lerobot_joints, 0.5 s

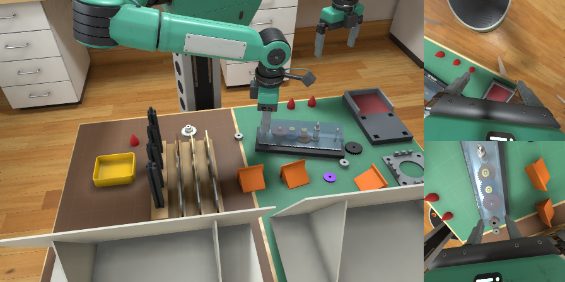R joints 103 27 -109 101 -81 76 15, 566 -85 78, 0 -1 -100, 83 -56 0, 48. L joints 91 54 -80 126 97 -98 73, 451 218 153, 0 0 -100, 0 100 0, 110. Torso joints 521. Camera 1158 -494 673, -67 29 -68, 43 90 -5
{"right_j1.pos": 103.3, "right_j2.pos": 27.4, "right_j3.pos": -108.9, "right_j4.pos": 101.3, "right_j5.pos": -80.9, "right_j6.pos": 75.7, "right_j7.pos": 15.2, "right_grip.pos": 44, "left_j1.pos": 91.1, "left_j2.pos": 53.9, "left_j3.pos": -80.4, "left_j4.pos": 126.4, "left_j5.pos": 96.8, "left_j6.pos": -98.0, "left_j7.pos": 73.1, "left_grip.pos": 100, "t1.pos": 520.8}

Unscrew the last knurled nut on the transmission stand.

{"right_j1.pos": 105.6, "right_j2.pos": 26.7, "right_j3.pos": -112.1, "right_j4.pos": 101.4, "right_j5.pos": -79.1, "right_j6.pos": 73.0, "right_j7.pos": 79.9, "right_grip.pos": 44, "left_j1.pos": 91.1, "left_j2.pos": 53.9, "left_j3.pos": -80.4, "left_j4.pos": 126.4, "left_j5.pos": 96.7, "left_j6.pos": -98.0, "left_j7.pos": 73.1, "left_grip.pos": 100, "t1.pos": 521.4}
